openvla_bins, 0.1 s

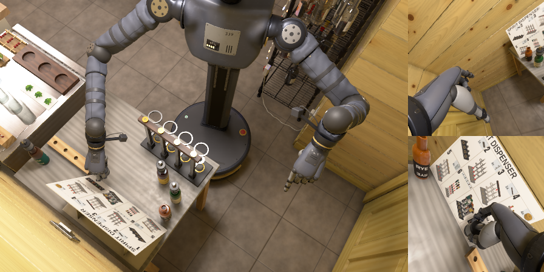R -406 139 1362, -9 37 93, -8 93 -37, 27, tips 15 25 124, 24 66 125, 6 68 125, -10 42 57, -21 38 54. L 276 112 1021, -4 42 91, 51 -77 38, 72, tips 15 12 123, 15 -106 124, 6 -44 74, -10 -40 66, -21 -39 60. Base. Camera 1463, 4 -42 -91

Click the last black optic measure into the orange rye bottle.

143 135 121 128 127 125 32 128 128 128 128 128 128 128 128 128 128 128 128 128 128 128 128 128 128 128 128 128 190 128 128 128 128 128 128 128 128 128 128 128 128 128 128 128 128 128 128
